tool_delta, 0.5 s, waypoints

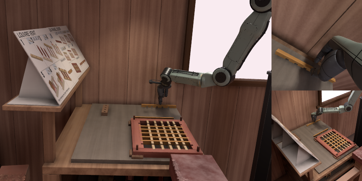R 192 527 1742, 0 99 11, 4 -11 99, 9, tips 20 36 148, 21 75 150, 8 53 90, -13 49 80. Base. Camera 592, 1 26 97, 100 -5 0

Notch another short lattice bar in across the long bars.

R500498525500500500501t500500500i500500500m500500500r500500500 B500500500
